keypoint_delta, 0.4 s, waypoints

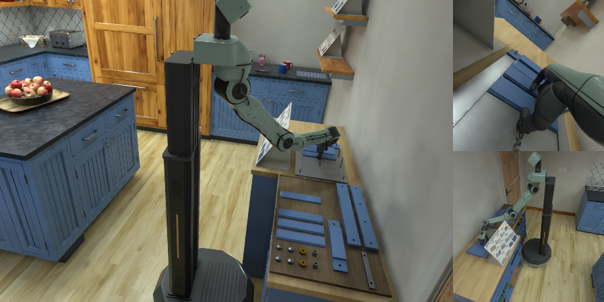R 614 891 1648, 1 99 13, 21 -13 97, 32, tips 22 22 129, 22 91 132, 8 54 77, -13 51 68. Base. Camera 912, 3 48 88, 100 -6 0

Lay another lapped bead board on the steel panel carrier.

R501500510504501500506497509t500501500i500500500m500499503r500499502 B500500500
